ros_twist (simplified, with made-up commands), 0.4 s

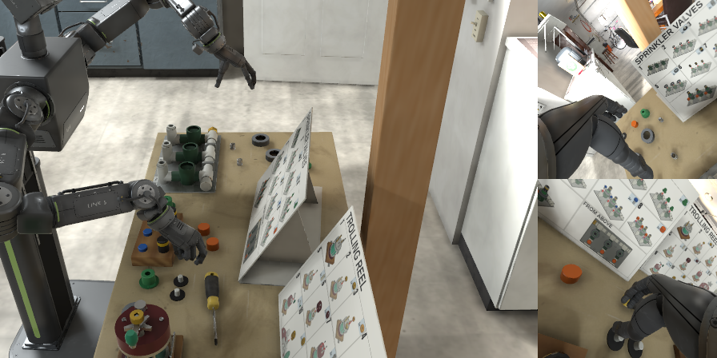R 487 -363 57, 0 1 -100, 98 -19 0, 29, tips 13 19 105, 20 61 105, 5 61 105, -8 34 55, -18 33 50. L 555 123 279, 0 0 -100, -100 0 0, 81, tips 13 10 103, 18 -89 104, 3 -90 105, -11 -90 102, -24 -88 86. Base. Camera 724 -1391 995, -4 82 -56, 100 5 1

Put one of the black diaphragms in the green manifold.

right_twist: {linear: {x: -0.022, y: -0.031, z: -0.023}, angular: {x: -0.01, y: 0.01, z: -0.20}}
right_gripper: {position: 0.029}
right_thumb: {thumb_x: 0.000, thumb_y: 0.000, thumb_z: 0.000}
right_index: {index_x: 0.000, index_y: 0.000, index_z: 0.000}
right_middle: {middle_x: 0.000, middle_y: 0.000, middle_z: 0.000}
right_ring: {ring_x: 0.000, ring_y: 0.000, ring_z: 0.000}
right_little: {little_x: 0.000, little_y: 0.000, little_z: 0.000}
left_twist: {linear: {x: 0.000, y: -0.001, z: 0.000}, angular: {x: 0.00, y: 0.00, z: 0.00}}
left_gripper: {position: 0.081}
left_thumb: {thumb_x: 0.000, thumb_y: 0.000, thumb_z: 0.000}
left_index: {index_x: 0.000, index_y: 0.000, index_z: 0.000}
left_middle: {middle_x: 0.000, middle_y: 0.000, middle_z: 0.000}
left_ring: {ring_x: 0.000, ring_y: 0.000, ring_z: 0.000}
left_little: {little_x: 0.000, little_y: 0.000, little_z: 0.000}
cmd_vel: {linear: {x: 0.000, y: 0.000}, angular: {z: 0.000}}
